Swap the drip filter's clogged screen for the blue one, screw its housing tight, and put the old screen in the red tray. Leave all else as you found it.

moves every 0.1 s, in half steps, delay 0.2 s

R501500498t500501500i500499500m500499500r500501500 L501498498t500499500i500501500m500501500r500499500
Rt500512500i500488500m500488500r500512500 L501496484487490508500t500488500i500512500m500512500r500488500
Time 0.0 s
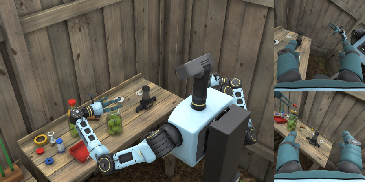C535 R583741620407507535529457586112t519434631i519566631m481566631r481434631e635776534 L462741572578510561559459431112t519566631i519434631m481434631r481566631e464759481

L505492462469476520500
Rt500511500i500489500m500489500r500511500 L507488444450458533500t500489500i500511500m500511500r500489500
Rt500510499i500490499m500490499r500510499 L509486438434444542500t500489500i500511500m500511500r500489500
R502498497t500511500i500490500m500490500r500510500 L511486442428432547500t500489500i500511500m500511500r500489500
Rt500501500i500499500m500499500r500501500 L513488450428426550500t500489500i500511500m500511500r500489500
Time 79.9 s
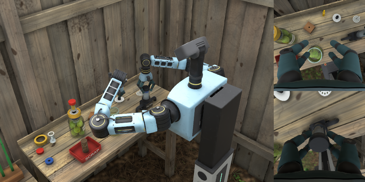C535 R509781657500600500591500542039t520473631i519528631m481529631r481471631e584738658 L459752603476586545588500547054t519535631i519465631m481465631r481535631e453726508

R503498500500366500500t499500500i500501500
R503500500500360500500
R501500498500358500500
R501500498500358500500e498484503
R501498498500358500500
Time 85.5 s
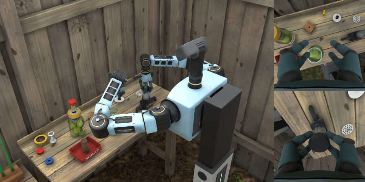C535 R509781657500600500473500596030t520477629i519523630m481523630r481476630e585734659 L459752603476586545588500547054t519535631i519465631m481465631r481535631e453726508

R503500500500588500500
R503500500500572500500
R501500498500558500500
R501500498502548501500
R504500498502534501500
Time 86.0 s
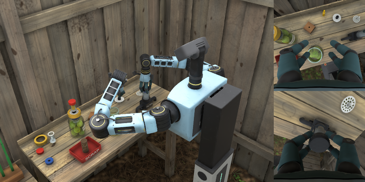C535 R509781657500600500541500591029t519477629i519523630m481523630r481477630e585736658 L459752603476586545588500548054t519535631i519465631m481465631r481535631e453726508

R504500498
Rt499521492i501466482m501462480r501537481
hold
hold
R505498496499506502500t500516495i501473488m501470487r501529488
R505496496499504502500t500506498i500491497m500489497r500510497
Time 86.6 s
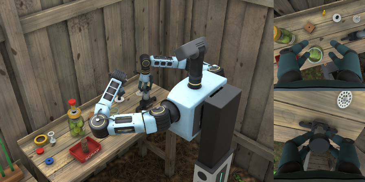C535 R508781657500600501554500584027t519478629i519521630m481525630r481476630e585736658 L459752603476586545588500547054t519535631i519465631m481465631r481535631e453726508

R505496496499502502500t500499500i500501500m500501500r500499500
R505496496500502500500t500497500i500503500m500503500r500497500
R505494496t500495500i500505500m500504500r500495500
R504488498t500482501i500519500m500517500r500483500
R504466498t500475500i500526499m500519500r500480500
R503440500t500481501i500521500m500515500r500484500
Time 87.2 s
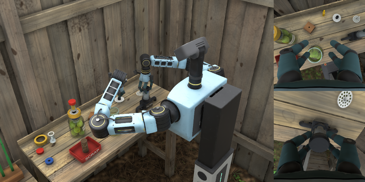C535 R509781657500600500553500585035t519474629i519526630m481528631r481472630e585736658 L459752603476586545588500547054t519535631i519465631m481465631r481535631e453726508

R509412501503500502500t500493500i500509500r500492500
R517394504507500507500e511448512
R538398509515500513500i500498500e547438521
R558416514523500519500
R576442521529500525500i500499500
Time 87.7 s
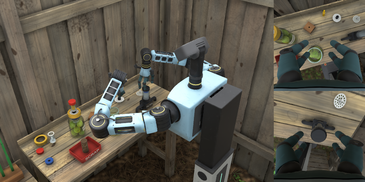C535 R509768658498600502554500584078t519453630i519548631m481545631r481454631e585731659 L459752603476586545588500547054t519535631i519465631m481465631r481535631e453726508

R585464525530500526500
R586482527529500525500
R586492527527500521500
R582492523523500519500
R576490521520500514500
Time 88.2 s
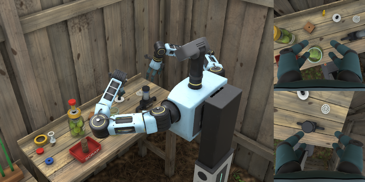C535 R523756663481596521555493583077t519453630i519546631m481545631r481454631e606725663 L460752603476586545588500547054t519535631i519465631m481465631r481535631e453726508

R563488518513500509500
R550486516
R530490509503500502500
hold
hold
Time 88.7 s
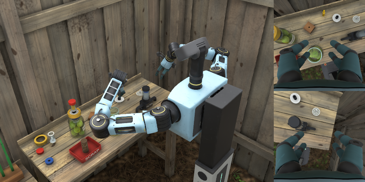C535 R537754668472590532556488582076t519453630i519546631m481545631r481454631e626724659 L460752603476586545588500547054t519535631i519465631m481465631r481535631e453726508

hold
hold
hold
hold
R501498498
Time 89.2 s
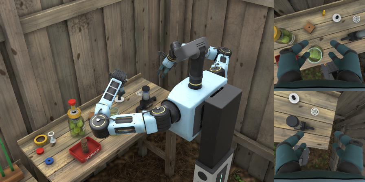C535 R539754669471590533556488582076t519453630i519546631m481545631r481454631e629723658 L459752603476586545588500547054t519535631i519465631m481465631r481535631e453726508

hold
hold
hold
hold
hold
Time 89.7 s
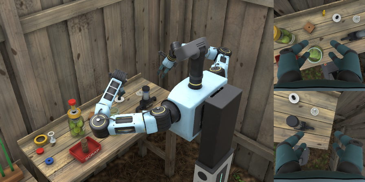C535 R539753669471590533556488582076t519453630i519546631m481545631r481454631e629723658 L460752603476586545588500547054t519535631i519465631m481465631r481535631e453726508

done
